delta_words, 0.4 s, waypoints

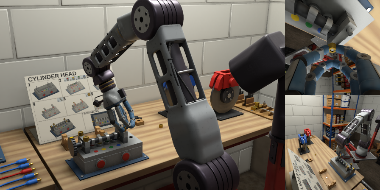R -58 453 1044, 44 88 -18, 38 0 92, 10, tips 19 -13 146, 18 13 146, -18 5 145, -18 -4 145. Base. Camera 591, 0 30 95, 100 1 0

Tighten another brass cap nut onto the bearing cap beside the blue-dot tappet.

R left 8 near 9 tipnear 1 cw 55 close 10t500532480i500455468m500458466r500542465
